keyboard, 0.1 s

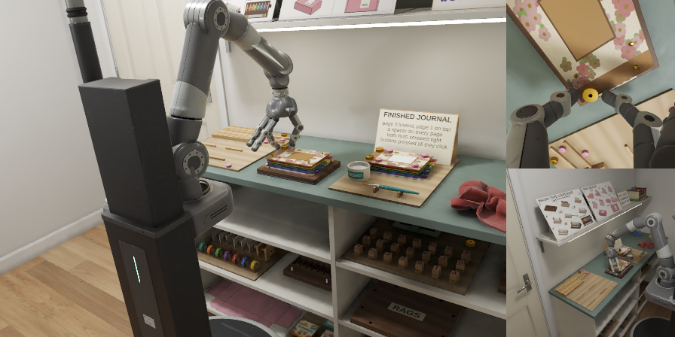R 60 533 1561, 0 100 0, -95 0 -30, 34, tips 0 -30 176, 30 125 157, 0 27 178, -30 125 157. Base. Camera 1435, -4 37 93, 99 11 0

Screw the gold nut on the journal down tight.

> s1 q1
